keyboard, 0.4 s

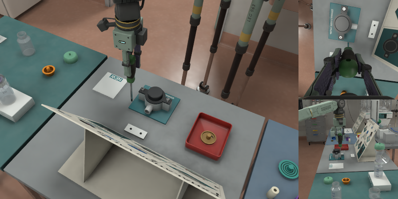R -45 560 584, 0 100 0, -33 0 -94, 31. Camera 734, 1 77 63, 100 -2 0

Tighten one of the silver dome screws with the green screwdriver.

> a1 r48 w2 q43 l1 x10
